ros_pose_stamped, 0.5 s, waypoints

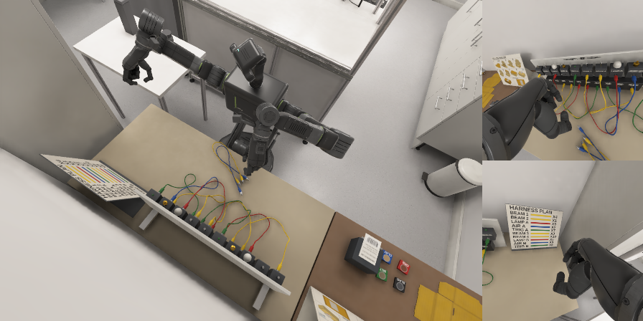R 425 -336 402, 16 23 -96, 82 -57 0, 13, tips 17 27 106, 17 66 108, 6 44 74, -10 40 66, -21 39 59. L 472 176 322, 16 -22 -96, -82 -58 0, 12, tips 17 -28 107, 17 -66 108, 6 -43 74, -10 -40 66, -21 -39 59. Base. Camera 825 289 1105, -42 -15 -89, -51 86 9
right_pose: {position: {x: 0.4247, y: -0.3359, z: 0.4022}, orientation: {x: -0.877, y: -0.459, z: -0.124, w: 0.065}}
right_gripper: {position: 0.0127}
right_thumb: {thumb_x: 0.0174, thumb_y: 0.0272, thumb_z: 0.1061}
right_index: {index_x: 0.0173, index_y: 0.0663, index_z: 0.1080}
right_middle: {middle_x: 0.0062, middle_y: 0.0436, middle_z: 0.0743}
right_ring: {ring_x: -0.0103, ring_y: 0.0402, ring_z: 0.0658}
right_little: {little_x: -0.0214, little_y: 0.0391, little_z: 0.0594}
left_pose: {position: {x: 0.4718, y: 0.1758, z: 0.3215}, orientation: {x: 0.880, y: -0.455, z: 0.124, w: 0.063}}
left_gripper: {position: 0.0118}
left_thumb: {thumb_x: 0.0171, thumb_y: -0.0280, thumb_z: 0.1066}
left_index: {index_x: 0.0173, index_y: -0.0663, index_z: 0.1076}
left_middle: {middle_x: 0.0065, middle_y: -0.0432, middle_z: 0.0737}
left_ring: {ring_x: -0.0099, ring_y: -0.0403, ring_z: 0.0657}
left_little: {little_x: -0.0211, little_y: -0.0394, little_z: 0.0593}
base: {forward: 0.0000, left: 0.0000, turn_left: 0.000}

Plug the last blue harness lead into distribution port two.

right_pose: {position: {x: 0.4248, y: -0.3362, z: 0.4021}, orientation: {x: -0.877, y: -0.459, z: -0.124, w: 0.064}}
right_gripper: {position: 0.0125}
right_thumb: {thumb_x: 0.0175, thumb_y: 0.0268, thumb_z: 0.1059}
right_index: {index_x: 0.0171, index_y: 0.0659, index_z: 0.1079}
right_middle: {middle_x: 0.0062, middle_y: 0.0440, middle_z: 0.0738}
right_ring: {ring_x: -0.0104, ring_y: 0.0401, ring_z: 0.0657}
right_little: {little_x: -0.0211, little_y: 0.0391, little_z: 0.0594}
left_pose: {position: {x: 0.4718, y: 0.1755, z: 0.3215}, orientation: {x: 0.880, y: -0.455, z: 0.124, w: 0.063}}
left_gripper: {position: 0.0124}
left_thumb: {thumb_x: 0.0171, thumb_y: -0.0279, thumb_z: 0.1066}
left_index: {index_x: 0.0170, index_y: -0.0662, index_z: 0.1080}
left_middle: {middle_x: 0.0065, middle_y: -0.0441, middle_z: 0.0732}
left_ring: {ring_x: -0.0100, ring_y: -0.0396, ring_z: 0.0651}
left_little: {little_x: -0.0215, little_y: -0.0393, little_z: 0.0585}
base: {forward: -0.0064, left: 0.1502, turn_left: -0.002}
